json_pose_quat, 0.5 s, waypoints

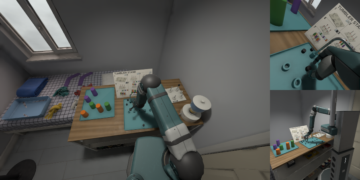R 498 299 46, -1 0 -100, 85 53 0, 15, tips 15 25 125, 15 68 126, 7 43 74. Base. Camera 13 187 959, 60 12 -79, 20 -98 0
{"arm": {"position": [0.498, 0.299, 0.046], "rotation": [0.003, -0.483, -0.875, 0.001], "gripper": 0.015, "thumb": [0.015, 0.025, 0.125], "index": [0.015, 0.068, 0.126], "middle": [0.007, 0.043, 0.074]}, "base": [0.000, 0.000, 0.000]}

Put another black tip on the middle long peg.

{"arm": {"position": [0.499, 0.300, 0.020], "rotation": [0.003, -0.488, -0.873, -0.001], "thumb": [0.015, 0.026, 0.125], "index": [0.015, 0.069, 0.126], "middle": [0.007, 0.043, 0.075]}}
